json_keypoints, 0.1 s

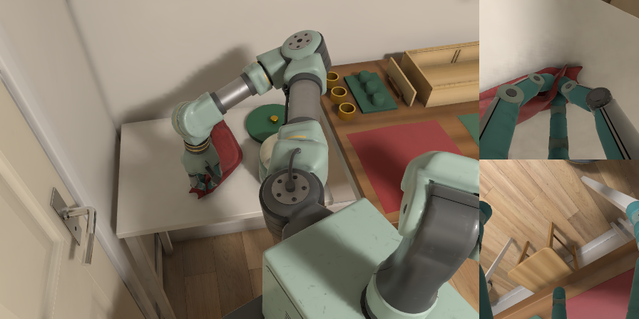R 378 59 154, 0 0 -100, 0 100 0, 142, tips 0 -82 147, 71 41 147, -71 41 147. L 16 560 33, 0 0 -100, -87 -50 0, 0, tips 0 4 148, 10 -7 149, -6 -4 149. Base. Camera -197 -73 884, 30 58 -75, 87 -50 -4
{"right": {"points": [378.6, 59.2, 274.1, 378.4, -22.1, 154.3, 378.4, 140.0, 154.0], "thumb": [0.0, -81.8, 146.7], "index": [70.7, 40.8, 146.7], "middle": [-70.7, 40.8, 146.7]}, "left": {"points": [16.5, 560.1, 153.4, 7.7, 554.6, 33.4, 25.1, 564.6, 33.3], "thumb": [0.0, 4.0, 148.4], "index": [10.2, -7.1, 148.7], "middle": [-5.6, -4.4, 149.4]}, "base": [0.0, 0.0, 0.000]}

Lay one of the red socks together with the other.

{"right": {"points": [378.8, 58.9, 274.0, 378.7, -22.3, 154.1, 378.7, 139.8, 153.9]}, "left": {"points": [7.0, 560.6, 148.9, -11.5, 553.2, 28.9, 24.9, 566.9, 28.8], "thumb": [0.0, -15.7, 136.7], "index": [-12.4, 7.6, 132.1], "middle": [19.0, 11.3, 130.6]}, "base": [0.1, -0.1, 0.000]}
